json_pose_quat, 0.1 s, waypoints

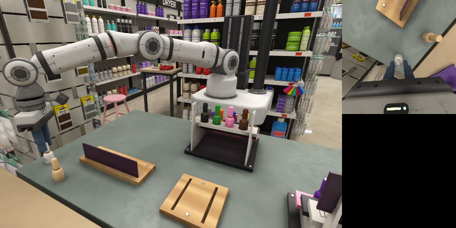R 749 -322 64, 0 0 -100, 75 66 0, 24. Base. Camera 964 278 366, -78 -50 -38, -53 85 -1
{"arm": {"position": [0.749, -0.322, 0.064], "rotation": [0.003, -0.410, -0.912, -0.001], "gripper": 0.024}, "base": [0.000, 0.000, 0.000]}

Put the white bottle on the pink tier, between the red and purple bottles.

{"arm": {"position": [0.749, -0.322, 0.055], "rotation": [-0.001, -0.413, -0.911, 0.001]}}
